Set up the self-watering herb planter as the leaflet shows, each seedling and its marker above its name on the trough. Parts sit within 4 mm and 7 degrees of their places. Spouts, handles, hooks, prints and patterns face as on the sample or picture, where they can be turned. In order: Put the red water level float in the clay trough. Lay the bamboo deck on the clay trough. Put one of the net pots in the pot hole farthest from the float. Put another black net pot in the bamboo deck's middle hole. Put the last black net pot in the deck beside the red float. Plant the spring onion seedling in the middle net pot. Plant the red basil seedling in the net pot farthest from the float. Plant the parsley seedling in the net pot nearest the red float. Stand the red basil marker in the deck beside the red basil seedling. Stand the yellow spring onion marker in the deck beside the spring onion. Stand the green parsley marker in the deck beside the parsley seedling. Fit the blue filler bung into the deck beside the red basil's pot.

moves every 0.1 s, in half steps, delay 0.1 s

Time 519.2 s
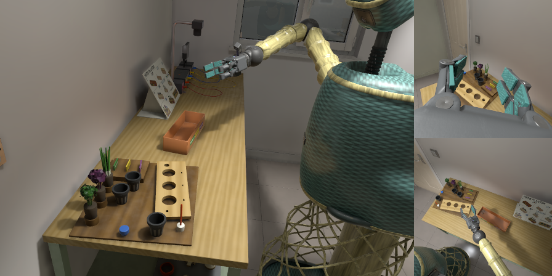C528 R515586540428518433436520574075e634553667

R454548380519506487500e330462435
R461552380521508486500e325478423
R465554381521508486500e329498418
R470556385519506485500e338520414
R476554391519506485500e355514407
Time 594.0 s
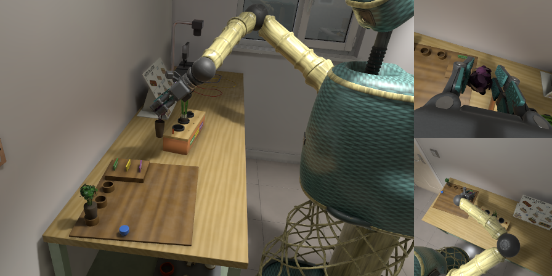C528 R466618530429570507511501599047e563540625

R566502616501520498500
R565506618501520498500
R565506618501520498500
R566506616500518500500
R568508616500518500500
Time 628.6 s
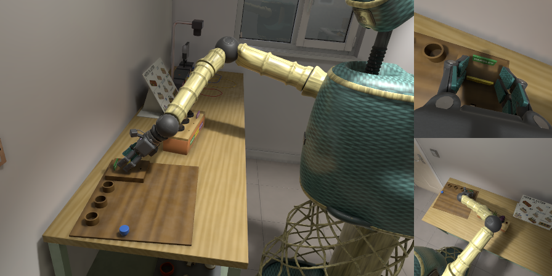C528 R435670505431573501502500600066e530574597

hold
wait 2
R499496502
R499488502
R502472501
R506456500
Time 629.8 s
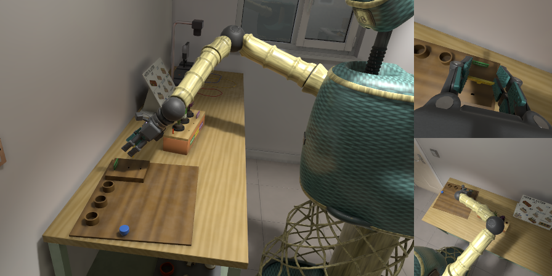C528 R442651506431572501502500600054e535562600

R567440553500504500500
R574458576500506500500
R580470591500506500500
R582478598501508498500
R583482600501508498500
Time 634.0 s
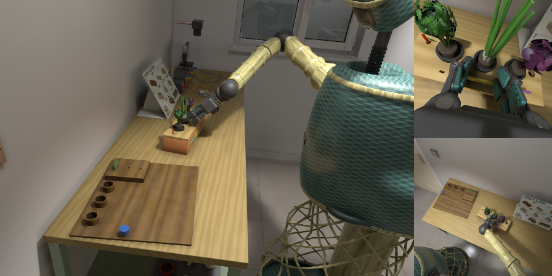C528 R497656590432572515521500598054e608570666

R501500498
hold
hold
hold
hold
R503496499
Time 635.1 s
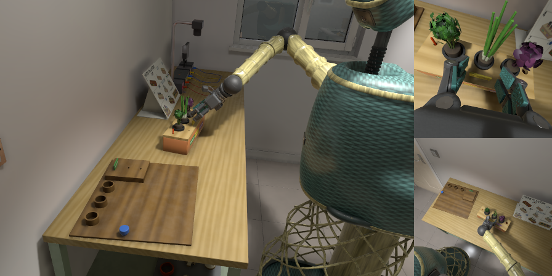C528 R501648589432572515521500598067e613568667

R524420459501498498500
R501434439
R465458419501496498500
R438480406500494500500
R421498399500492500500e375464432
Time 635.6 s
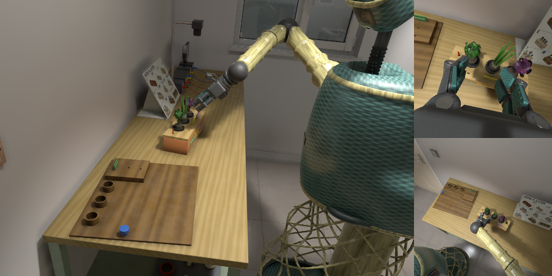C528 R501632574433573513519500598066e609556662

R415508399499490502500
R413514398499490502500
R413516398499490502500
R413520398499490502500
R414522401499490502500
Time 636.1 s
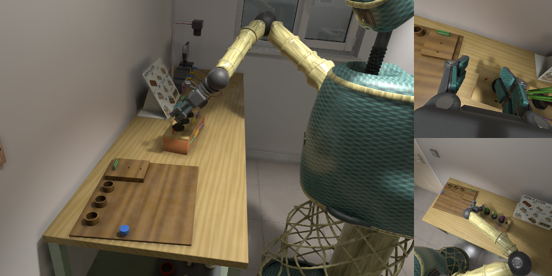C528 R481634550432572508512500599066e577549642

R415524404499490502500
R415526404499490502500
R414530403499490502500
R412534407499492502500
R409542418499492502500
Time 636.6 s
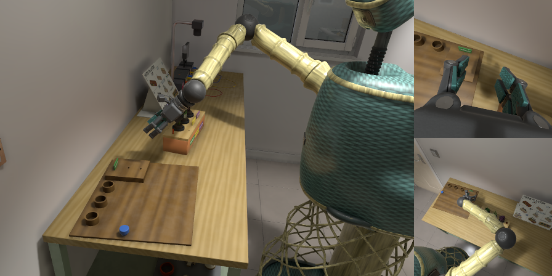C528 R456642521431572502503500600066e551552619

R403548429499494502500
R401556449499496502500
R402562466
R415558483
R435546494
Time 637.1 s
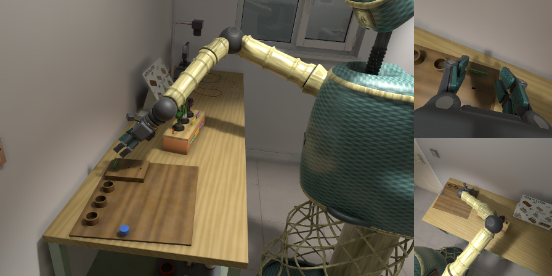C528 R430656506431572500499500600066e534564598

R460528502
R482514505
R494504504
hold
hold
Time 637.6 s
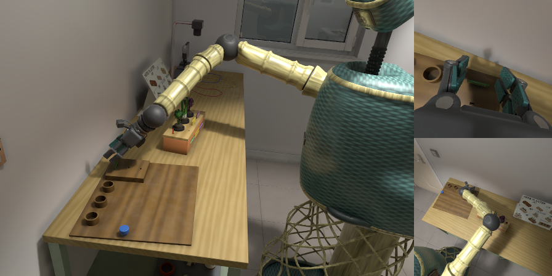C528 R423662506430572499499500600066e530570593

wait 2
R500508500
R501516498
R501530498
R501538498
R500534500
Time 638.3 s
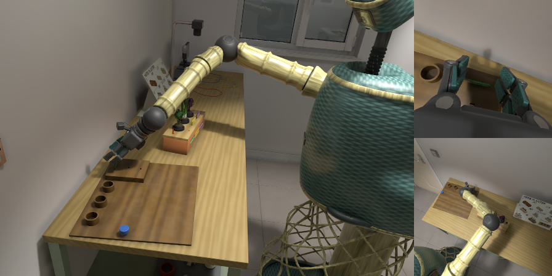C528 R423665506430572499499500600066e529573593

R500520500
R502510501
hold
hold
hold
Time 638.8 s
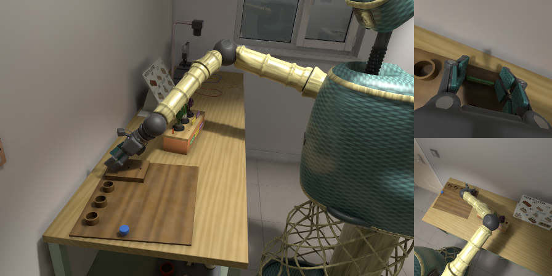C528 R423671506430572499499500600066e528576593

R501498498500500500486
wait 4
R500500500
hold
hold
R500496500
R500490500
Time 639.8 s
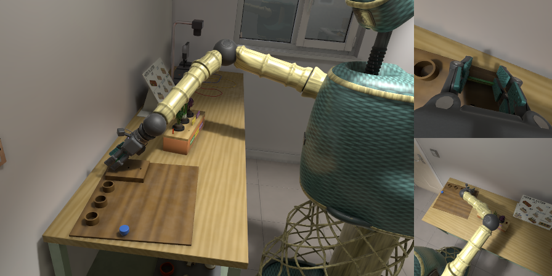C528 R423670506430572499499500600054e528576592

R503476499
R508460501
R523444501
R538436500
R554432503
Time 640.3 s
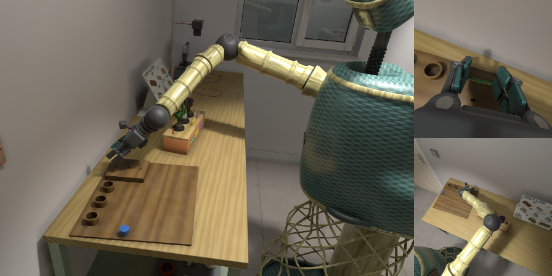C528 R426661506430572499499500600054e530570594

R563432506
R572436517
R577440529501502498500e544456554
R580448551501504498500e551462565
R583458569500506500500
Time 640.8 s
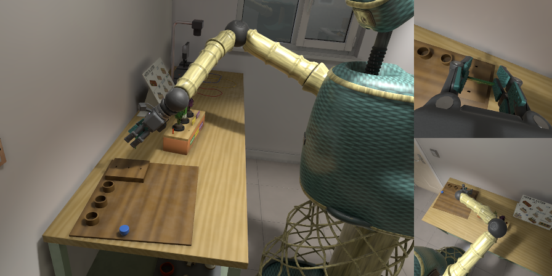C528 R445643510430572500500500600054e540557605

R584468584500510500500
R588474593501512498500
R586480597501512498500
R586484599501512498500
R586490599501514498500
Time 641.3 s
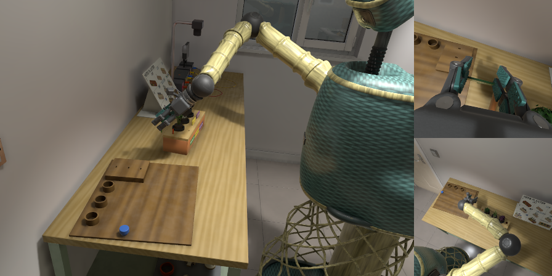C528 R467636534430571506508500600054e558549626

R586492599501514498500
R584498598501512498500
R580506597501512498500
R566516582501510498500
R548526566501508498500
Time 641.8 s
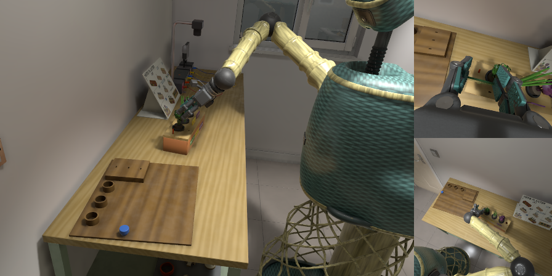C528 R489635559431572513519500598054e583550647

R523532545
R508536528e513530519
R497538516
R493538510
R490534505
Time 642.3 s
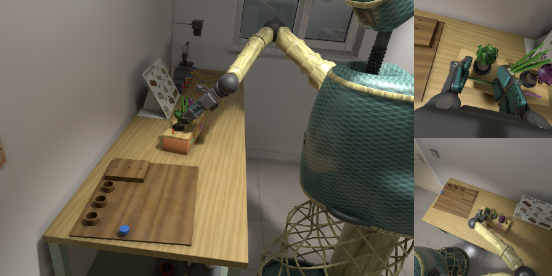C528 R493644569432572515521500598054e591557655

R491528501
R494518500
R496510501
hold
hold
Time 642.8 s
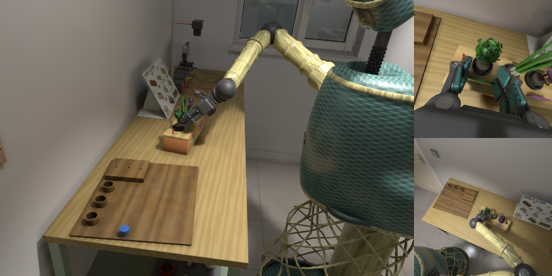C528 R492650569432572515522500598054e589560655

hold
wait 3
R500506500499500496500
R500514500500502494500
R500518500500502494500
R500520500
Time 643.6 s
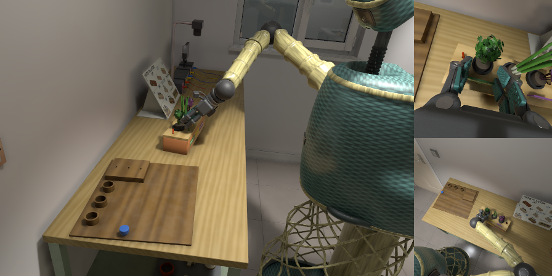C528 R492652569435574515522500598054e588560655

R500522500
R500524500
R500516500
hold
hold
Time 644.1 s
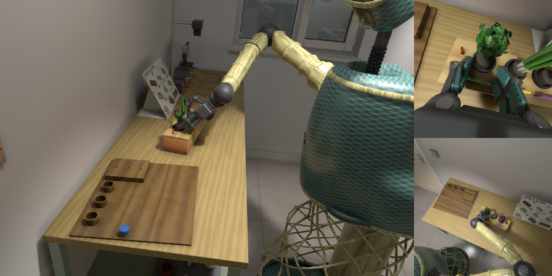C528 R492656570435575515522500597054e586563654

R501500498500500500511
hold
hold
hold
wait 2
R503496499
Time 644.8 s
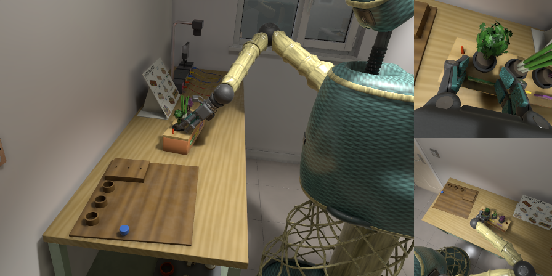C528 R492656569435575515522500597066e586563654

R509492497
R528480492
R543468482
R550460463499498502500
R542460440499496502500
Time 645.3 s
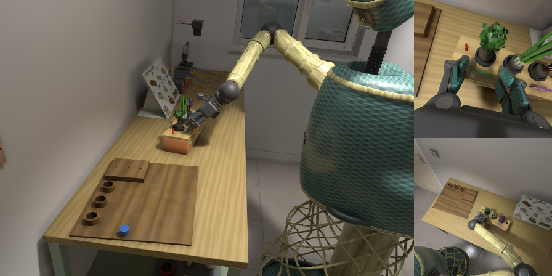C528 R498651567435574515522500598066e588561655

R515472413502492501500
R488484393502490501500
R467498380501488503500
R456506377501486504500e393498413
R452508375501484504500
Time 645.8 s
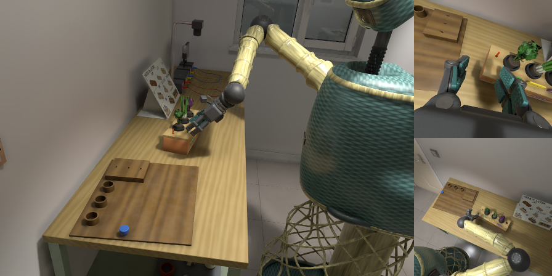C528 R498646541432573510514499599066e573553642

R452508375499482504500
R452510375498482506500
R451512377498480506500
R451514377498480506500
R451514377498480506500
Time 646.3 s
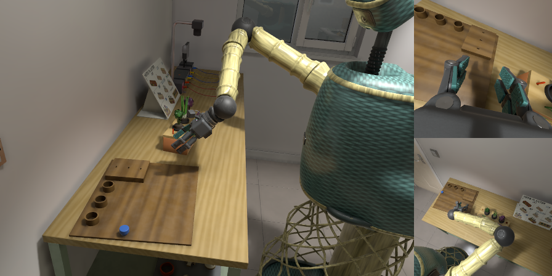C528 R485649508429570499498500600066e548555617

R451516377500480506500
R451518379498480506500
R453520380498480506500
R453522380498480506500
R453524380498482506500
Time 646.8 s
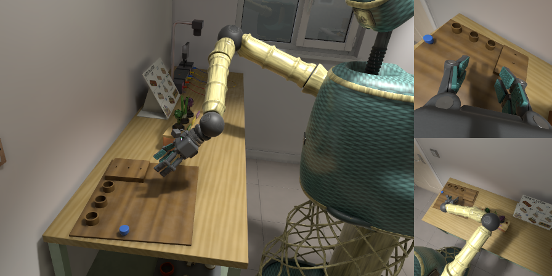C528 R472654475427567486481499598066e532561592

R451526379498482506500
R452526382498482506500
R453526380496482505500
R452526382496484505500
R454526389498486506500
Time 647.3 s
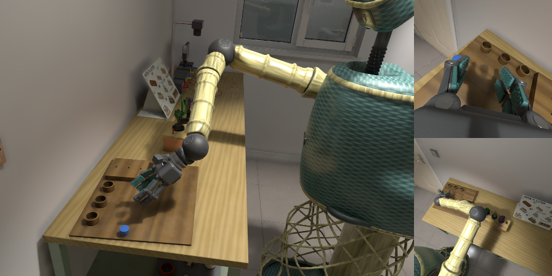C528 R459661443428564474466500594066e522571567

R461522406499490504500e487532422
R472516430497492503500e492522439
R482508458e496514465
R488504484499498502500e499508485
R495500496e499508497
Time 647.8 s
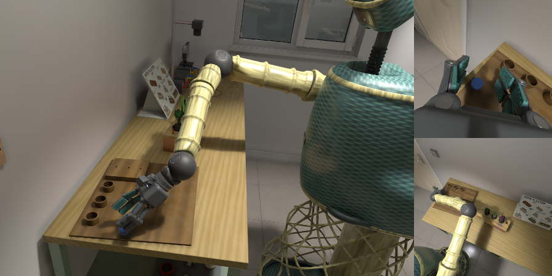C528 R452666423429562468459500591066e519579548

Re499504502
hold
hold
hold
R502514501500500500478
R506526500
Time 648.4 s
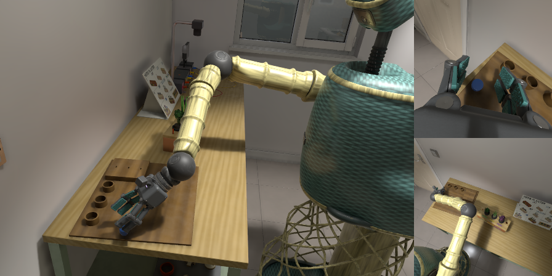C528 R451666423428562468459500591066e519580548

R505532497
R503528499
R502518501
hold
hold
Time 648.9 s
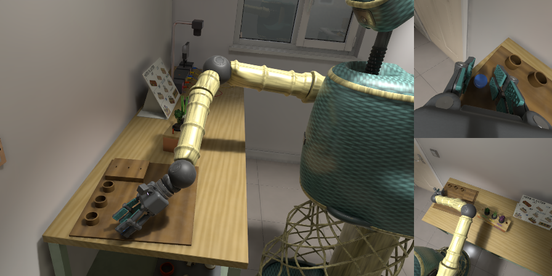C528 R452673423428562468459500591044e518584547

hold
R500500500500500500475
hold
hold
hold
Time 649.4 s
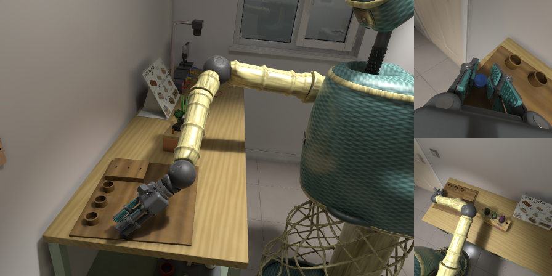C528 R452673423428562468459500591028e518585547

hold
hold
R504496501
R511492506
R527480513
R545468523
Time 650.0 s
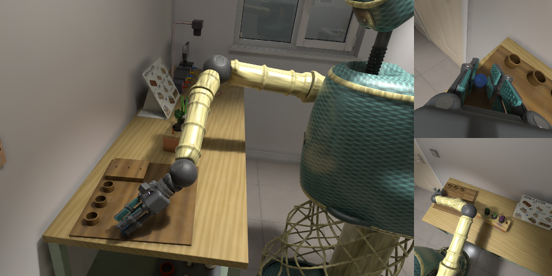C528 R454672424428562468459500591028e518584548

R561456539500498500500
R567450553
R564450575500496500500
R554454593500492500500
R543458608501488498500e535448619
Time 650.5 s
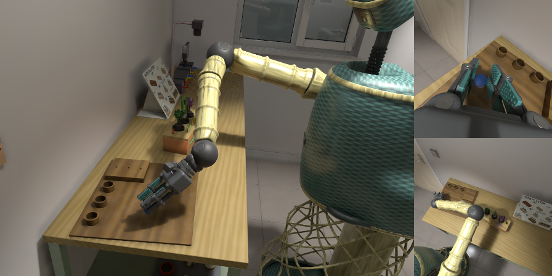C528 R470660438429561466457500590028e521574563

R533462620501488498500e546448626
R529466625501486498500
R526468628501484498500
R524468629500482500500
R525468630500482500500
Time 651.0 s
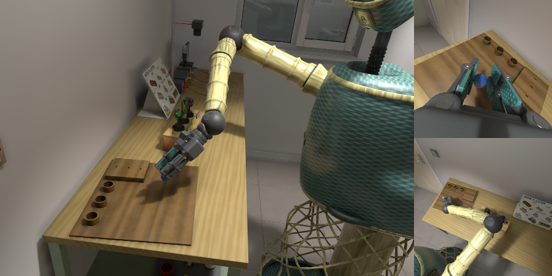C528 R479650470434562457445500584028e534562597

R526468628501480498500
R527468626501480498500e606442608
R525470626501480498500e611436592
R526472628501480498500e616428577
R524474628500478500500e613418553
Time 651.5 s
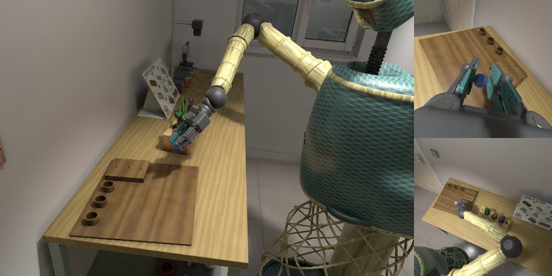C528 R485643501442561447433500574028e560550629

R523476623500478500500e607406528
R523476623503480499500
R524476628503480499500
R525478630503480499500
R525480632503478499500
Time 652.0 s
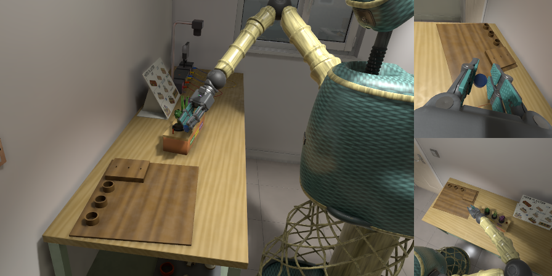C528 R493636537454561435419500558028e589529638

R525482632503478499500
R525484630503480499500
R525486630501480498500
R525488632501480498500
R524490634502480501500
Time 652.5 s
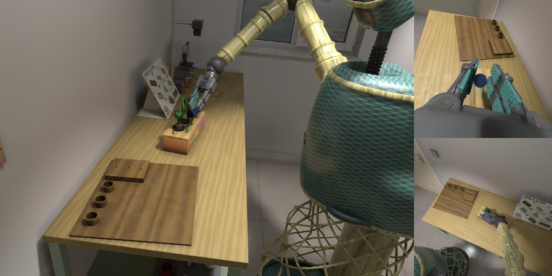C528 R501632572467561428409500542028e606517638

R525490632502482501500
R527490633501482498500
R525492632501482498500
R518498628502484501500
R512506619502486501500
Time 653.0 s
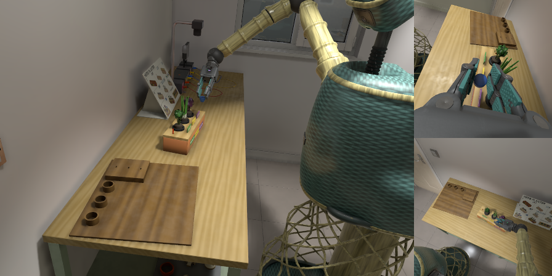C528 R507629607479561424404500527028e614520643

R502518599501490498500e488538525
R489528574501492498500
R478534550
R473538533
R470540520
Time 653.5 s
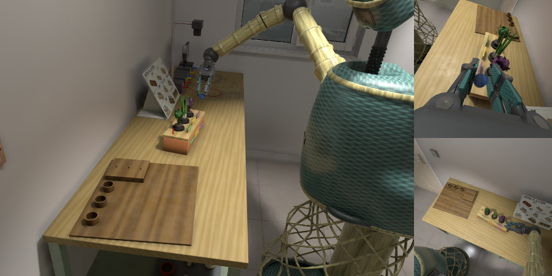C528 R505636628485561423402501519028e610529649

R469540513
R468542509
R468542507
R472538503
R476532503
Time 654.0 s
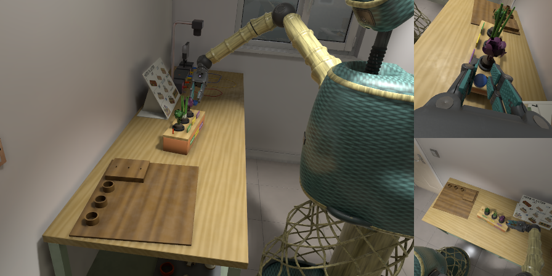C528 R497647632485562423402501519028e599538650

R483520501
R490510499
R496504499
hold
hold
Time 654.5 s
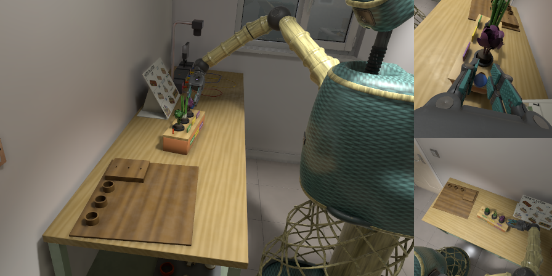C528 R494652632485562423402500520028e594542650

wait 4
R499498497
hold
R501498498
hold
R501498498
hold
R496500486
R491502476
